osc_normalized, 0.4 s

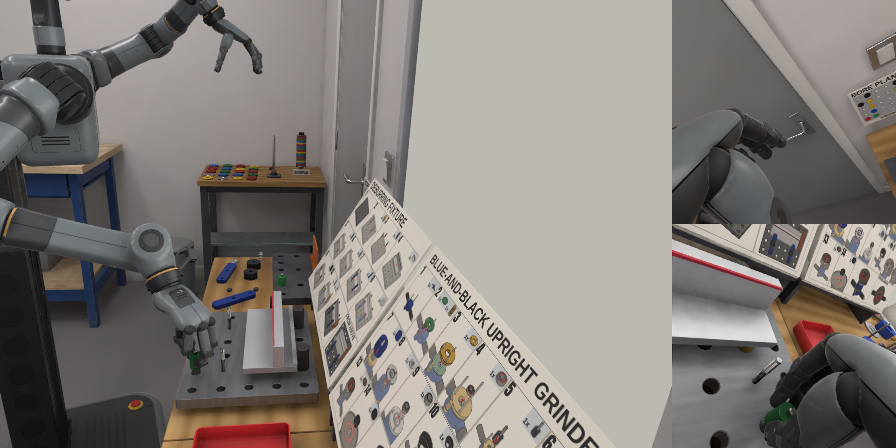R 264 -602 886, -1 -3 -100, 47 -88 2, 13, tips 17 32 123, 25 60 124, 6 62 124, -14 43 56. L 512 33 1384, 0 0 -100, -100 0 0, 96, tips 17 13 122, 29 -106 123, 6 -107 125, -18 -107 121. Base. Camera 159 -1385 1412, 41 85 -32, 91 -42 4

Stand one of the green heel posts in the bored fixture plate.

[0.001, 0.003, -0.059, 0.000, 0.000, 0.000, 1.00, 0.000, 0.000, 0.000, 0.000, 0.000, 0.000, 0.000, 0.000, 0.000, 0.000, 0.000, 0.000, 0.000, 0.000, 0.000, 0.000, 0.000, 0.000, -1.00, 0.000, 0.000, 0.000, 0.000, 0.000, 0.000, 0.000, 0.000, 0.000, 0.000, 0.000, 0.000, 0.000, 0.000, 0.000]
